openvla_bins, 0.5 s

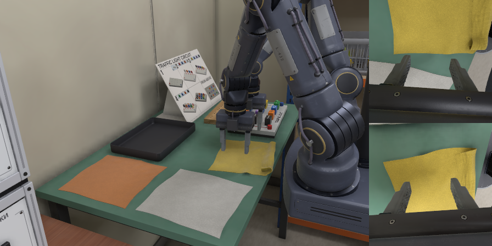R 237 10 1220, 5 93 36, 93 9 -36, 64. L 161 80 1055, 5 93 37, 93 9 -35, 64. Base. Camera 550, -4 -93 -37

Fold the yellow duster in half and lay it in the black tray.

134 143 134 129 122 126 149 139 142 134 128 122 125 147 128 128 128
